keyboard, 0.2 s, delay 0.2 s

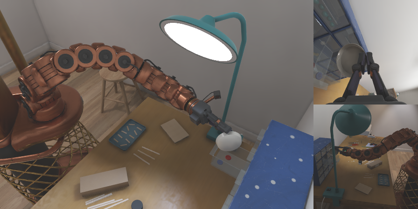R 212 618 492, 61 -6 -79, -26 -96 -13, 4. Camera 928, -2 71 71, 100 3 0

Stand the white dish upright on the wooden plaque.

> a16 f2 w17 i8 l1 x3
